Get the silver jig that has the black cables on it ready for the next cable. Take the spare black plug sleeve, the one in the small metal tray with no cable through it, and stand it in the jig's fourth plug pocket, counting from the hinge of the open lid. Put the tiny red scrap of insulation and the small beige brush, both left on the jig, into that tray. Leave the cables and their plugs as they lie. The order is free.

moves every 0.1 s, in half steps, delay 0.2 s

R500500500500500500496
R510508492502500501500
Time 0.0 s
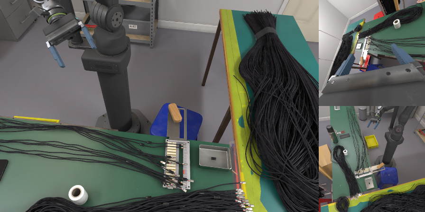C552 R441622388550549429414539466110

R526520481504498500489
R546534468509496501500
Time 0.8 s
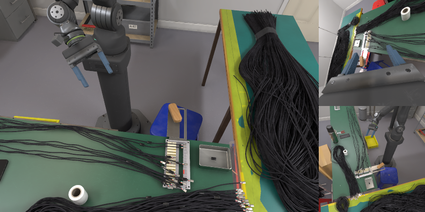C552 R460637375551560438414540468083

R574556447510502511492
R575556448509504513500
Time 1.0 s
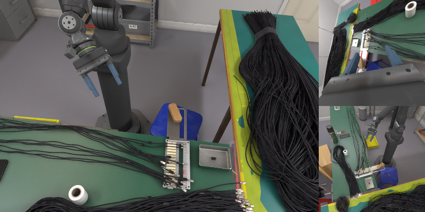C552 R468643370549564440413538470076

R575558448508504514493
R575556448505506515500
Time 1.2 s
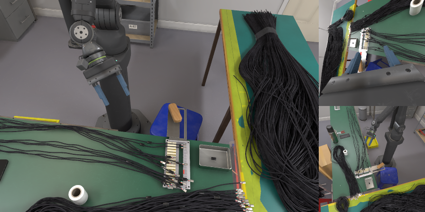C552 R476649364545568442411536472068

R576558446502508515493
R574556450500508514500
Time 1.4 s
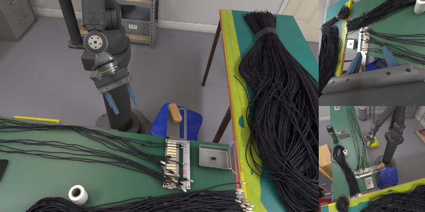C552 R483655358541572444409531474061

R574556447500510514492
R574554447499512516500
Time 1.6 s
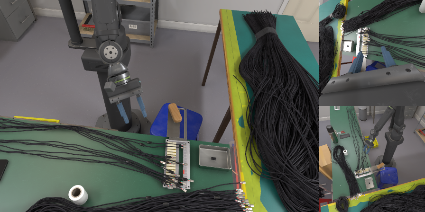C552 R491661353535574443406526477054

R576556446498512515493
R573554449496512514500
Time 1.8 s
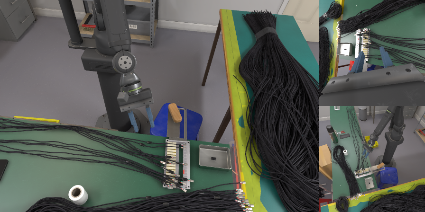C552 R499667347528576442404521481046

R574554447493514515493
R576554446491516514500
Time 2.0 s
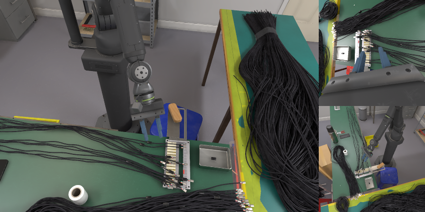C552 R507673342522577440402516485039

R574552447490518512493
R573552449490518512500
